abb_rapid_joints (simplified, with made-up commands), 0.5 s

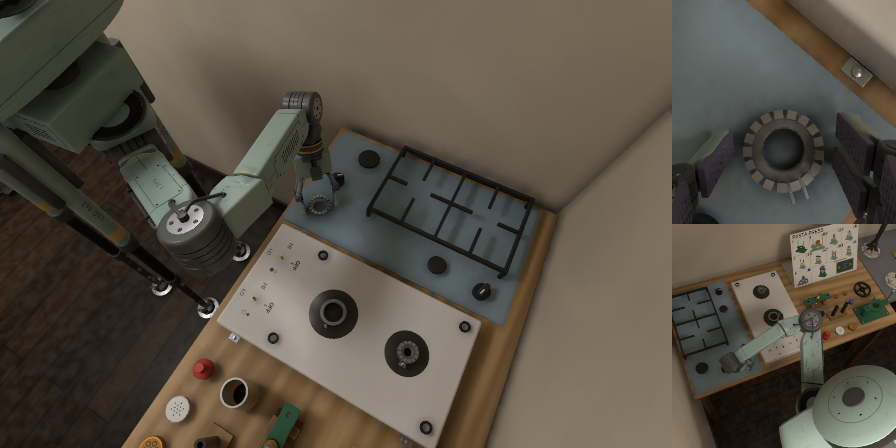R joints 34 108 -89 130 -89 101 149, 596 109 25, 25 -34 -91, -81 -59 0, 72. Torso joints 604. Base. Camera 835 -303 835, -19 41 -89, 92 39 -2
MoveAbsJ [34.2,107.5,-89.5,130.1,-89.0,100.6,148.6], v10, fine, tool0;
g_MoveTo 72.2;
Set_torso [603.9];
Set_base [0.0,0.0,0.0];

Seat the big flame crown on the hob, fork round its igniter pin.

g_MoveTo 50.9;
